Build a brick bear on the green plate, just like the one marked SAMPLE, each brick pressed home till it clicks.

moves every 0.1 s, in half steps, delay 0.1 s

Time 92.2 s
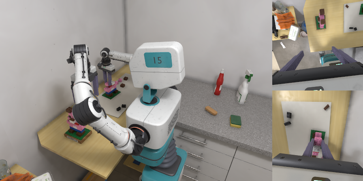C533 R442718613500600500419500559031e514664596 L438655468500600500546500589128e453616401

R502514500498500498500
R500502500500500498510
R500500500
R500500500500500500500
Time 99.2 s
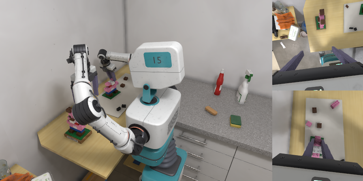C533 R452715626520594528581500441030e511660594 L437655469500600500546500589128e453616401

R500508500
R500512500
R502518502
R502526502498500498500
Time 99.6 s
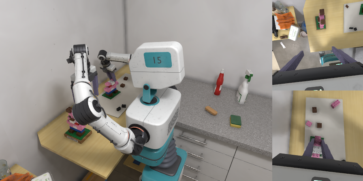C533 R452717626520594528581500441030e512661594 L437655469500600500546500589128e453616401

R502526502
hold
hold
R502512502
R500502500500500500510
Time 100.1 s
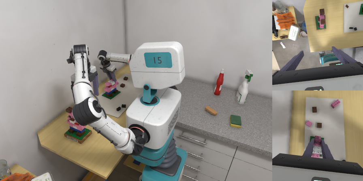C533 R452717626520594528581500441030e511661594 L438655468500600500546500589128e453616401

R500500500
hold
hold
R500496502
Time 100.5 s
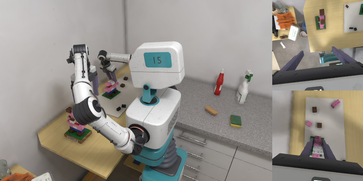C533 R452717626520594528581500441040e512661594 L437655469500600500546500589128e453616401

R502474510500498500500
R501454526500490500507
R503462570500464500500
R506484616500438500500
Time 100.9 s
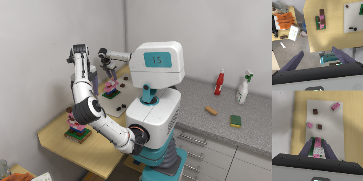C533 R452712629519594528583500444047e511659594 L437655469500600500546500589128e453616401

R507510634500418500500
R505536622500404502500
R503574584502400502500
R500602544502406502500
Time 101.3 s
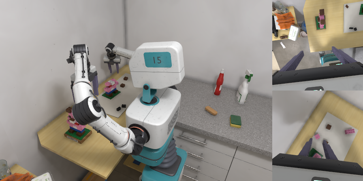C533 R453713655501594533600500499047e518662598 L437655469500600500546500589128e453616401

R499600514502430500500
R500578500502460500500
R500544494500482502500
hold
